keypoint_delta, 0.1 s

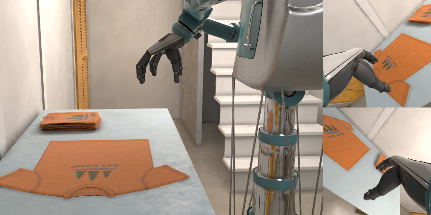R 24 220 1614, 0 100 0, -100 0 -8, 86, tips 15 -3 125, 21 97 126, 4 100 126. L -5 185 1221, 0 100 0, 100 0 8, 86, tips 15 3 125, 21 -97 126, 4 -99 126. Base. Camera 1247, 0 22 98, 100 -1 0

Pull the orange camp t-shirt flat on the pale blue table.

R459490465494500500506500500t500502499i500498499m500496500 L476500457494500500506500500t500498499i500502499m500505500 B500500500
